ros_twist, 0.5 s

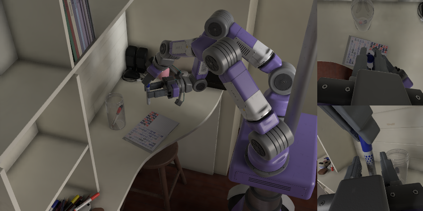R 559 -83 989, 82 58 0, 58 -82 0, 39. L 563 -81 1048, 50 -11 -86, -21 -98 0, 16. Camera 51 1210 2122, 25 -71 -66, -95 -32 -2

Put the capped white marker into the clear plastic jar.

right_twist: {linear: {x: -0.066, y: -0.046, z: 0.003}, angular: {x: 0.00, y: 0.00, z: 0.00}}
right_gripper: {position: 0.053}
left_twist: {linear: {x: 0.106, y: 0.011, z: 0.031}, angular: {x: -0.01, y: -0.09, z: -0.04}}
left_gripper: {position: 0.000}
